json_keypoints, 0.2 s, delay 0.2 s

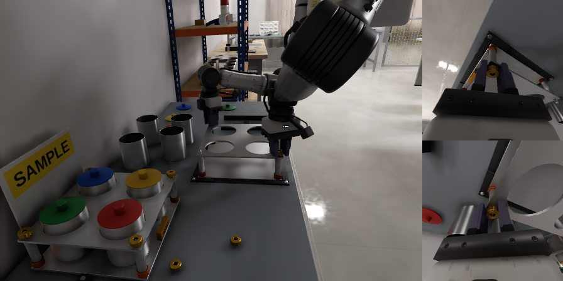R 443 -63 99, 0 0 -100, -46 89 0, 23. L 244 205 100, 0 0 -100, 97 25 0, 23. Base. Camera 421 908 471, 3 -91 -42, -100 0 -5
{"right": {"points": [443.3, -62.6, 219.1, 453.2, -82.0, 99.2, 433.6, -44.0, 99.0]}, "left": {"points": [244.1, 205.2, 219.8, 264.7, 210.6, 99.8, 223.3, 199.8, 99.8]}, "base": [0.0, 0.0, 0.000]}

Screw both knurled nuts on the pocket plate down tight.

{"right": {"points": [443.4, -61.8, 219.2, 456.8, -87.8, 99.3, 430.2, -36.6, 99.1]}, "left": {"points": [243.9, 205.0, 219.9, 271.7, 212.3, 99.9, 215.8, 197.6, 100.0]}}
